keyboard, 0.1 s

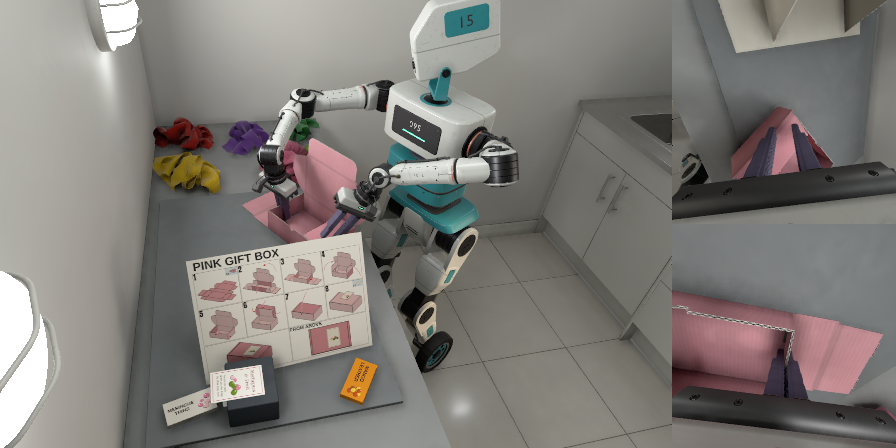R -112 1023 1299, 14 98 15, -72 0 69, 2. L 36 943 1107, -51 86 1, -85 -50 -20, 29. Base. Camera 1932, 4 63 78, 100 -6 0

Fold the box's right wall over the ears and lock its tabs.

R> x2 L> a1 f4 e3
